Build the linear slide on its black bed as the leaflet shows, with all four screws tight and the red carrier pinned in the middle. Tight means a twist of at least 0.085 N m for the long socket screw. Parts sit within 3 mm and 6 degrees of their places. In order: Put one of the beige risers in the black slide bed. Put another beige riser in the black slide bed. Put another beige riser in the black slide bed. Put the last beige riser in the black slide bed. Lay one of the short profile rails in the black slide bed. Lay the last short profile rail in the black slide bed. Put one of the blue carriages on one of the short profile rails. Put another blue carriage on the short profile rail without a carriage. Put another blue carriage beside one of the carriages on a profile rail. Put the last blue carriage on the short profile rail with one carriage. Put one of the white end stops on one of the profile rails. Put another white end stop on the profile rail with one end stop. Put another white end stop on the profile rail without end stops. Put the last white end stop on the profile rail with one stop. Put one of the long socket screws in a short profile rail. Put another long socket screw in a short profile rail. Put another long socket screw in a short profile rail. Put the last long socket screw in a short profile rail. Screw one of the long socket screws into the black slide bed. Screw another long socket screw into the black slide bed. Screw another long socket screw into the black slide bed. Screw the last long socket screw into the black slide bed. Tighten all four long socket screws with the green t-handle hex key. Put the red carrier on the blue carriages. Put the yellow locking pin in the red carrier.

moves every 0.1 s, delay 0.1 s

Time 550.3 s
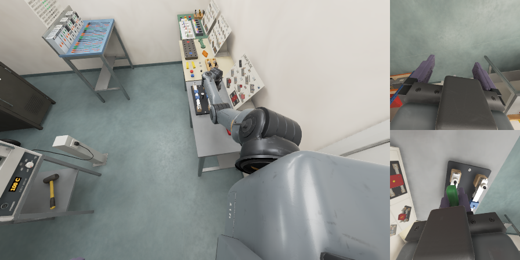C560 R531689433500600503412502453020e528626348 L378677192500600500523500597094e465637181 E423560

R500502498500508500500
R500502498500508501500
R500502499499508501500
R500503500499508500500
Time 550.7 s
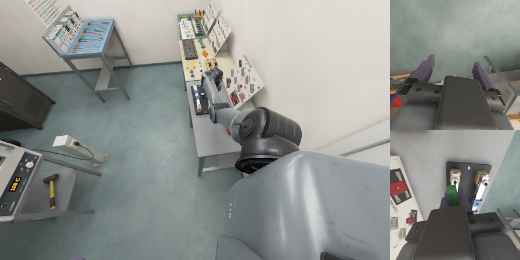C560 R531689433500600503407501464020e527625349 L378677192500600500523500597094e465637181 E423560

R500503499500508500500
R499502499500508500500
R499502499500508500500
R499502499500508500500
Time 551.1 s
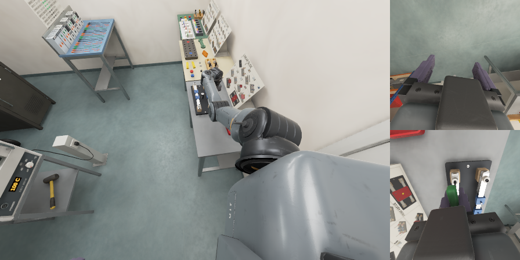C560 R531689433500600503403501475020e526624350 L378677192500600500523500597094e465637181 E423560

R500502499500508501500
R500502498500508501500
R499503498500508500500
R499503499499508500500
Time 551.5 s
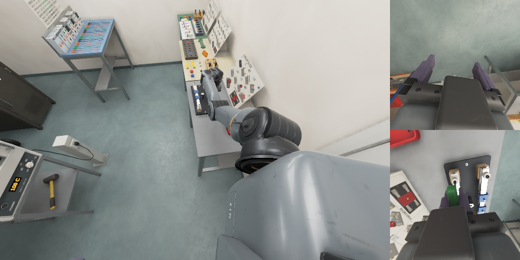C560 R531689433500600504401500487020e526623350 L378677192500600500523500597094e465637181 E423560

R499502499499508500500
R500502499500508501500
R500502499500508501500
R500503499500508500500
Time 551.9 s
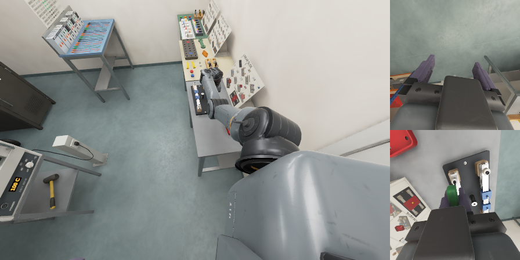C560 R531689433500600503400500500020e524622352 L378677192500600500523500597094e465637181 E423560

R500502499500508500500
R499502499500508500500
R500502499500508501500
R500502499500508501500
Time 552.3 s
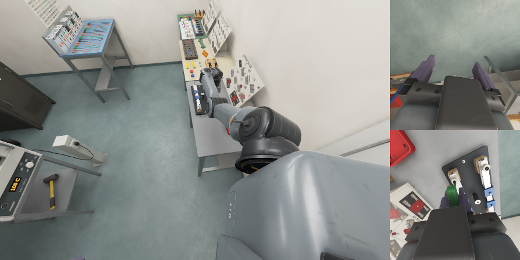C560 R531689433500600503401500511020e523621352 L378677192500600500523500597094e465637181 E423560

R500502498500508500500
R500502499499508500500
R499502499499508500500
R499502499500508500500
